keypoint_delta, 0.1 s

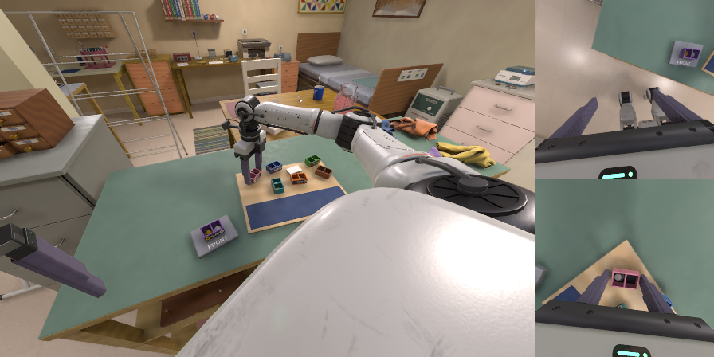R -56 466 515, 0 100 0, 48 0 88, 70. L -280 270 24, 0 100 0, 66 0 75, 128. Base. Head -48 43. Camera 495, 0 68 73, 100 0 0

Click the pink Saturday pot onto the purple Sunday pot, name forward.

R500501500509500515492500484 L500500500 B500500500 E500500
